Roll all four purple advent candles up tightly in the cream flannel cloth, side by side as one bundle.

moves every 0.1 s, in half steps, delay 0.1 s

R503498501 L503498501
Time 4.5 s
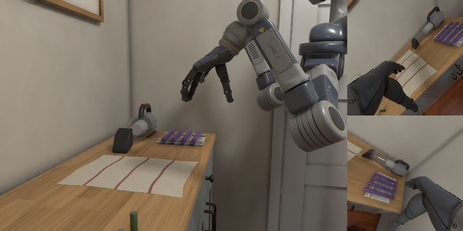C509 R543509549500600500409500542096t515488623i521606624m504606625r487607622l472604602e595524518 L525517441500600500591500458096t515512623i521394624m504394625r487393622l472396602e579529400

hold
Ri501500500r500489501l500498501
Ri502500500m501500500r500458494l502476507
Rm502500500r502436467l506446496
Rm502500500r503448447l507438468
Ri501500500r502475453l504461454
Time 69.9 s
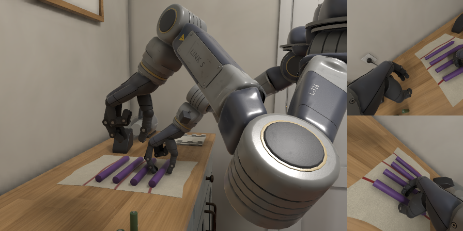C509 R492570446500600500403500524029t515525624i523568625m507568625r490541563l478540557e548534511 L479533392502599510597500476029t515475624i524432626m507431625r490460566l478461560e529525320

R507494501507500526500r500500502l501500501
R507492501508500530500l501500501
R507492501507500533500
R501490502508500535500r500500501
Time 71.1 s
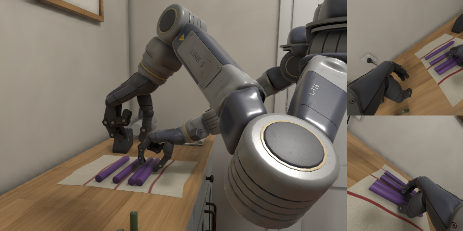C509 R482566449457590510413456522029t515525624i523568625m507569625r490541566l479539559e549534513 L479533392502599510597500476029t515475624i524432626m507431625r490460566l478461560e529525320

R464498509e491486500
R464500509
R465500511
R471498509
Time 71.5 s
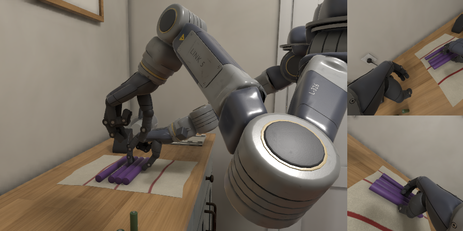C509 R475566450458590510413456522029t515524624i523568625m507569625r490541566l479539559e548531513 L479532392502599510597500476029t515475624i524432626m507431625r490460566l478461560e529525320

R483496507 L504500503
R506488503 L511508512498502501500
R530480504499500498500t500501500 L520518523498504501500
R549478509498496492500e513490527 L530528534498508501500
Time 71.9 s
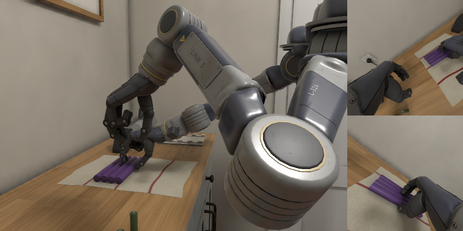C509 R469566452458590510413456522030t515524624i523568625m507569625r490541566l479539559e547531513 L479533393502599510597500476029t515475624i524432626m507431625r490460566l478461560e529525320

R562482516496492484500e521486538 L534534541497510502500
R570486523495488475500e532486546 L536538544497510502500
R575490527494484469500e542486550 L536538544497510502500
R575492527494484469500e543486549 L538538543497510502500
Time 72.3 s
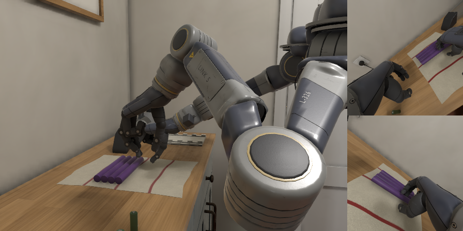C509 R482562455468594506407467518029t515525624i523568625m507569625r490541566l479539559e552528521 L486541401502600508595501469029t515475624i524432626m507431625r490460566l478461560e528529323

R574492525493486472500e540482544 L538538543497510502500
R567494522494486473500 L535538542497510502500
R559496520495488475500 L535538542497510502500
R551502517496492481500 L532538542498508501500
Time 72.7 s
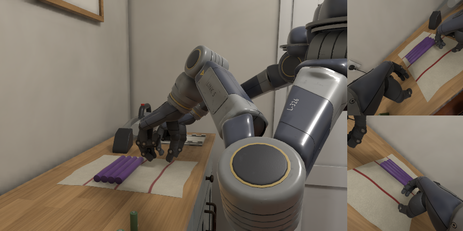C509 R499561460488599499401488508029t515525624i523568625m507569625r490541566l479539559e562525531 L494550410501600505592501462029t515475624i524432626m507431625r490460566l478461560e527533328

R546508513498496488500 L529540539499508503500
R539512508 L521540534e498514517
R528512505 L515536526500502500500
R515506503 L509530520
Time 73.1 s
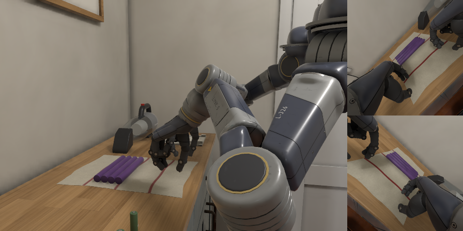C509 R509562463498600496400498504029t515525624i523568625m507569625r490541566l479539559e569526535 L500558419500600504590502457029t515475624i524432626m507431625r490460566l478461560e526537332

R505502502500498500500 L505522513
L504510507
hold
L502500499
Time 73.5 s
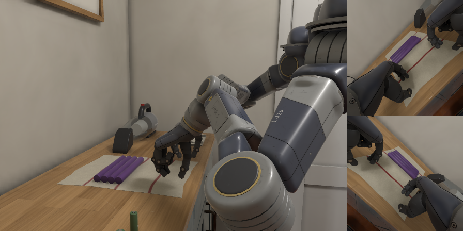C509 R511563463498600496400498503029t515525624i523568625m507569625r490541566l479539559e571526535 L501563422500600504590501457029t515475624i524432626m507431625r490460566l478461560e526539335

R502498499
hold
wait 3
R501500497
hold
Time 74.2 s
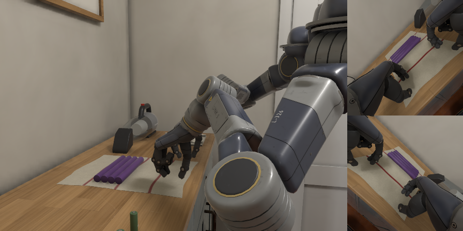C509 R511563463498600496400498503029t515525624i523568625m507569625r490541566l479539559e571526535 L501564422500600504590501457029t515475624i524432626m507431625r490460566l478461560e526540335

R502498499
hold
R502504499 L502504499
R502516499e504504500 L503516501
R502526499e507506501 L503526501
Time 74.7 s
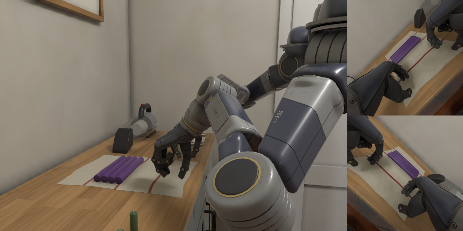C509 R510564463498600496400498503029t515525624i523568625m507569625r490541566l479539559e571526535 L501564422500600504590501457029t515475624i524432626m507431625r490460566l478461560e526540334

R502528499 L502528499
R501526502 L502524499
R501520502 L502518499
R502512499 L502512499
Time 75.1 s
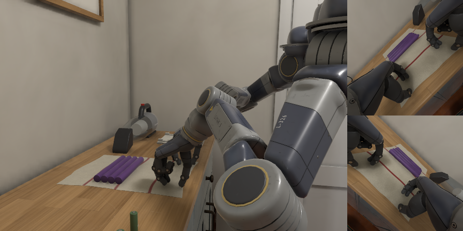C509 R510569463498600496400498503029t515525624i523568625m507569625r490541566l479539559e572528535 L501570422500600504590501457029t515475624i524432626m507431625r490460566l478461560e529542334

L502506499
R502506499t500499500 L502506499
Lt500501501
hold
R500504500t500503501i500495500m500495500 L500506500t500497501i500506500m500505500
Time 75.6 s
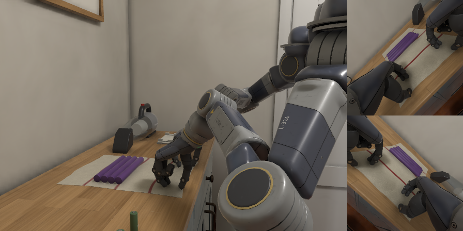C509 R510571463498600496400498503028t515525624i523568625m507569625r490541566l479539559e573529535 L501571422500600504590501457029t515475624i524432626m507431625r490460566l478461560e530542333

R497504499 L497506499t500496500
R496502500t500504500i500495500m500495500 L496506500i500507500m500505500
R494504501t500507500i500494500m500495500 L494506501t500494500i500507500m500505500
R494504501i500495500m500495500 L494506501i500507500m500505500
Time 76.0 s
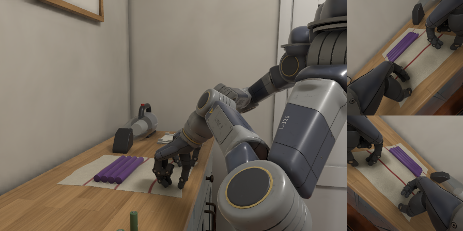C509 R510570463498600496400499503022t515527625i523563626m507564625r490541566l479539559e572529535 L500571422501600504590501457021t515473624i524438626m507436625r490460566l478461560e530542333

R495504503t500506500i500494500m500495500 L494506501i500507499m500505500
R495504503t500506500i500494500m500494500 L493506499t500494500i500507500m500505500
R494504501t500507500i500494500m500495500 L493506499t500493500i500506500m500505500
R494504501t500507500i500494500m500494500 L493506499t500493500i500506500m500505500
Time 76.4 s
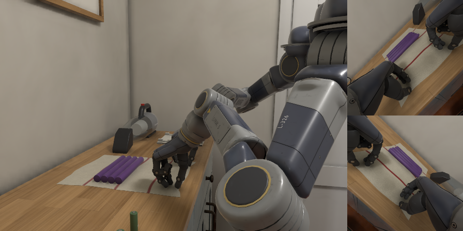C509 R509570464498600496400499503011t515532625i523557626m507558626r490541566l479539559e572529535 L499570423501600504590501457012t515470625i524445626m507441625r490460566l478461560e529542334

R494504501t500507499i500494499m500494499 L494506501t500492499i500507498m500505500
Rt500507499i500494499m500494500 L494506501t500492499m500505500
R497504502t500507500i500495499m500494500 L494506501t500492499m500506500
R497504502t500506500 L496506500m500506500
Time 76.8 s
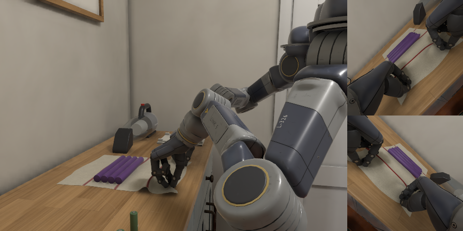C509 R507570464498600496400498503000t515540625i524550626m507550625r490541566l479539559e572529534 L498571423501600504590501457000t515463625i524453625m507448626r490460566l478461560e529542334

Rt500507499 Lt500493500
Ri499497499m499497499 Lt500493500
Rt501512496i498495498m499494497r500500498l500500499 Lt500492499
Rt501517493i497492497m499492496r500500497l500500497 Lt500493497i498503499m499503498
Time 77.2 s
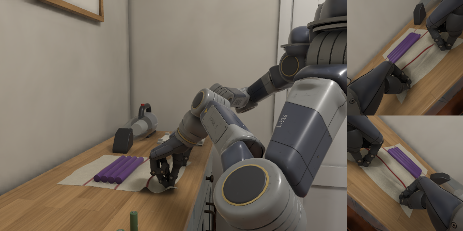C509 R507570464498600496400498503000t515540626i524549625m507548626r490541566l479539559e572529534 L498570423500600504590501457000t515460626i525452625m507452626r490460566l478461560e529542334

Rt501518493m499492495l501500497 Lt501486495i497505498m499505497r500500498l501500498
Rr500500497 Lt501481493i497508497m499508496r500500497
R498496501r500500497l501501498 L499502498i497508497m499508496l501500497
R494480501l500500498 L496492500r500500497
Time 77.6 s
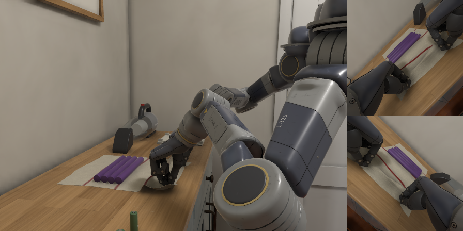C509 R507570464498600496400498503000t516542625i524548625m507547625r490541562l479539556e572529534 L497571423500600504590501457000t515458625i524452625m507453625r490460564l479461558e529542334

R490466503r500500497l500500498e484478504 L494482501t501482494r500500497l501500498
R492460502l500500498 L495472503l501500498e480482504
R496468500r500501497l500501498 L497468502r500500497l500500498
Rr500501497l500501498 L497470502l500500498
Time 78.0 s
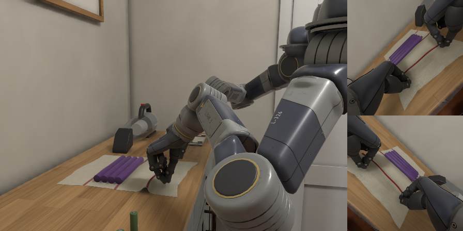C509 R504564465498600496400498503000t516542625i524548625m507547625r490540559l479540554e569525535 L496566423500600504590501457000t516457625i524452625m506454625r490460561l479461555e526540335

Rt499502499i500502500m499504500r500501500l500501500 L497480502t499499499i500498500m500496500r500499498l500499498
Rr500500504l500499503 Lr500499501l500499501
Rr500499506l501499505 Lr500500503l500500503
Rt500504499i500501500m501500500r500499505 Lt500498499r500500505l500501504
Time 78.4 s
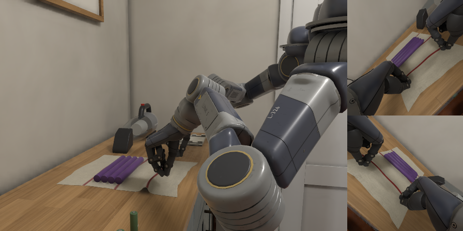C509 R504563465498600496400498503000t515541625i523549625m506550625r490541560l478540554e568524535 L495563424500600504590501457000t515459625i524451625m506451625r490459560l479460554e524538336

Rt501505499i500500499m500499500 Lt500497499r500500504l500501504
Rl500500501 Lr500500503
Rt501504498i501501500
Rt500504498i501502500 Li500498500
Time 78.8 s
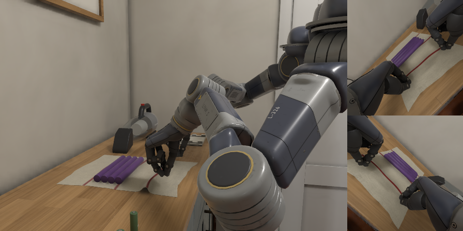C509 R504563465498600496400498503000t515541625i523548625m506550625r490540564l479540557e568524535 L495563424500600504590501457000t515459625i524452625m506451625r490459564l479461558e524538336

Rr500500501 Lt500497499
hold
Li501498500
Rr500500499
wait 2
Lt499498498i501497500
hold
Lt499498499
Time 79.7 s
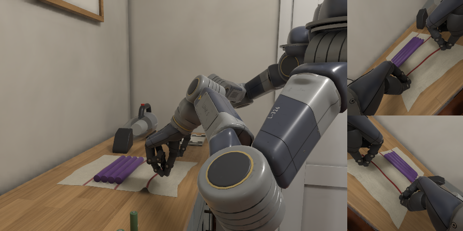C509 R504563465498600496400498503000t515540625i524548625m506550625r490540564l479540558e568524535 L495563424500600504590501457000t515459625i524452625m506451625r491460565l479461559e524538336

Lt500496499i500498500m500500499
Lt500495499m500501500r500500498l500500499
Lt500496499m500501500l500500498
Li501498500
Li501498500m500499500
Li501497500m500499500
Lt499497499l501500501
Lr499500501
hold
Lm500501500
hold
Lr500500499l500500499
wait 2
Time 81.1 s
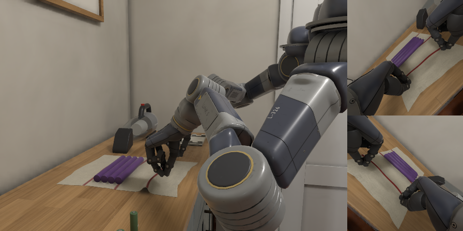C509 R504563465498600496400498503000t515540625i524548625m506550625r490540564l479540558e568524535 L495563424500600504590501457000t514459625i524452625m506451625r490460564l479461558e524538336

Lr500500501
Lr500500501l500500501
hold
Lm500499500
hold
Ri501504501 Li501496501
R502498499499500503500t500501499i502509502m500503500 L503500498501500502500t500500499i502491502m500497500l501500500
R504498500501500506500t500490500i502515502m501513501r500500501l500500501 L503500498503500505500t500511500i503485502m501487501r500500501l501500501
R508500498500500509500t499479500i502523501m500519501r500500502 L503500498503500510500t499522500i502476501m500477501r500500502
R510502497500500512500t500477500i500519499m500522500 L503500498504500511500t500524500i500477499m500478500l500500502
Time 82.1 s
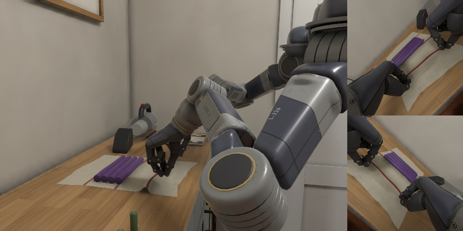C509 R504563465496600496400496503000t515540624i525554627m506553625r490540564l479540558e569525535 L495563424499600505590503457000t514460624i525446627m506446625r490460564l479461558e525538335

R509502500502502515500i499516499m500515500l500500501 L505502497507500512500t500516500l500500501
R511502499501500518500i499508499 L506502499508500514500
R510502497500500516500t500498500m500503500 L506500499507500517500i499498499
R511502499500500516500 L506502499506500515500t501500500
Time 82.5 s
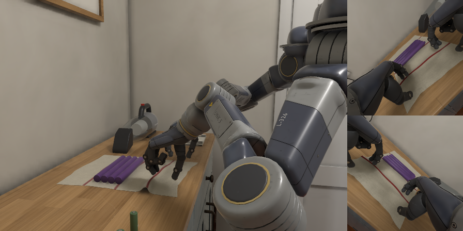C509 R506563464485599497401485503042t515518624i524575626m506575626r490540566l478539559e574528536 L495564424489599509589514457044t514483624i525424626m506425625r490460566l479461560e529541333

R510500497501500513500i499500500 L505502497507500512500
R508500498501500511500 L504500500506500510500t501499500i499501500
R506506499499500507500 L504504500
R503512498 L504512500501500502500
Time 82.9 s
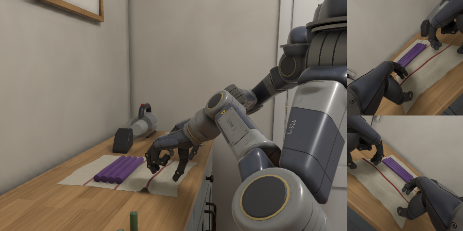C509 R507564464475597497403476503044t515517624i524576626m506576625r490540566l478539559e578531536 L496564424479597514587525458044t515483624i524423625m506424625r490460566l479461560e535544330

R502516499e502502499 L502518499
R500518500 L502518499
R500516500502500499500 L502516499
R502514499501500497500 L500514500499500498500
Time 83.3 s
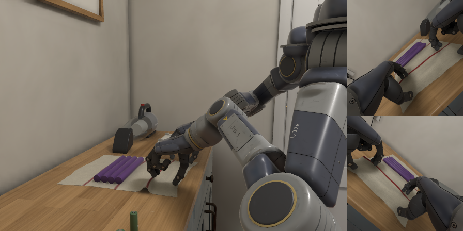C509 R507567464474597497403474503044t515517624i523576626m506576625r490540566l478539559e580532536 L496567424479597514587525458043t515483624i523424625m506424625r490460566l479461560e537545329

R500512500501500493500 L499512498496500493500
R498508501499500487500 L498510501493500488500
R497510502499500482500t501500500 L497510502490500483500e468488513
R496510500499500478500 L494512501491500480500e466484517
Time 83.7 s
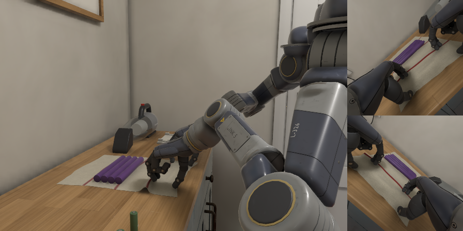C509 R507569464480598497402480503042t514519624i523576626m506576625r490540566l478539559e578532535 L496569424483598512588520458042t515481624i523424625m506424625r490460566l479461560e536545330

R496512500501500477500t501499501 L494512501491500480500
R496512500500500479500t501498501 L497512502490500483500
R498510501499500487500 L500510500493500488500t500502501
Rt501497501 Lt500503501
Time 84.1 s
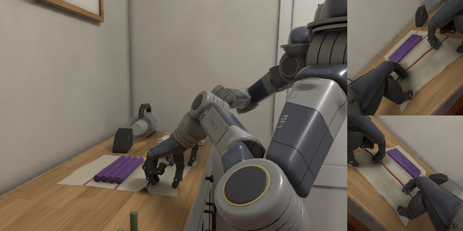C509 R507570464496600496400496503042t515519624i523576626m506576625r490540566l478539559e572529535 L495570424498600505590504457042t515481624i523424625m506424625r490460566l479461560e528541334

L502508499
hold
Rt501499500i500499500m500499500 Lt500502500
R500508500t500504500i500494500m500495500 L500508500t500496500i500504500m500504500
R497508499 L498508501
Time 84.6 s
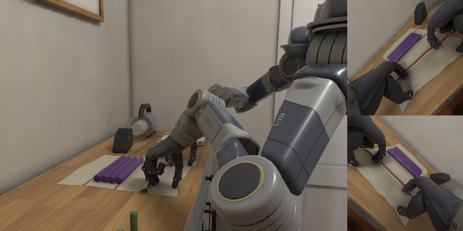C509 R506570464498600496400498503041t515519625i523576626m506575625r490540566l478539559e571528535 L495571424500600504590501457041t515481624i523424625m506424625r490460566l479461560e527541335

R496506500i500494500m500495500 L497508502i500504500m500504500
R494506501t501505500i500494500m500495500 L495508503t500495500i500504500m500504500
R491506500t501506500i500494500m500495500 L493508504i500504500m500504500
R491506500i500494500m500495500 L492508502i500504500m500504500
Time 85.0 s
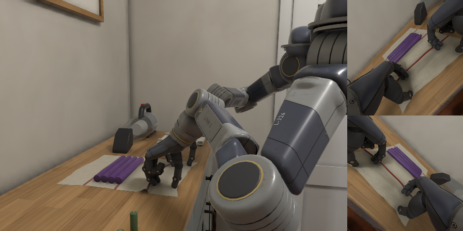C509 R506570464498600496400498503035t514520625i523569626m506570625r490540566l478539559e571528534 L495571424501600504590501457038t515481624i523429625m506429625r490460566l479461560e527541335

R494506501t501506500i500494500m500495500 L492508502t501494500i500504500m500504500
R494506501t501507500i500494500m500495500 L494508501i500504500m500504500
R494506501i500494500m500495500 L494508501t500493500i500504500m500504500
R494508501t500507500i500494500m500495500e497496499 L492508502t500492499i500505500m500504500
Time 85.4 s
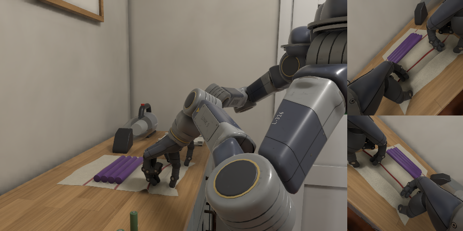C509 R504570464498600496400498503024t515524625i523561626m506563626r490540566l478539559e570528534 L494571425501600504590501457031t515481625i523434625m506434625r490460566l479461560e526541336

R493508499t500507500i500494500m500495500 L492508502i500505500m500504500
R492506502t500503499i500493499m500494499 L493508504t501492499i500505500m500504500
R492508502i500493499m500494499 L493506504i500505500m500505500
R494506501i500494499m500495500 L495506503i500505500m500504500
